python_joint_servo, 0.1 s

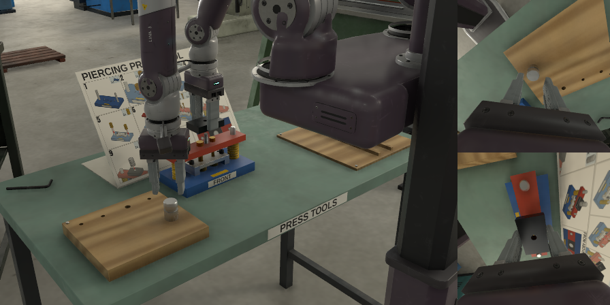R joints -29 66 -2 88 0 28 121, 467 38 123, 0 1 -100, 100 -4 0, 50. L joints 14 28 63 87 3 3 -62, 332 254 76, -1 0 -100, 72 70 -1, 42. Torso joints 888. Base. Camera -466 813 594, 67 -61 -42, -68 -73 -2
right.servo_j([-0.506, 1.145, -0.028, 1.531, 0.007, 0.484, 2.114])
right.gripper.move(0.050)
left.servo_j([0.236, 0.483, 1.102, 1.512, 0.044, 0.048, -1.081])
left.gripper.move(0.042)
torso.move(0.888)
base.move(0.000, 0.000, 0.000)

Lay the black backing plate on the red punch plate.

right.servo_j([-0.508, 1.150, -0.025, 1.529, 0.007, 0.478, 2.116])
right.gripper.move(0.040)
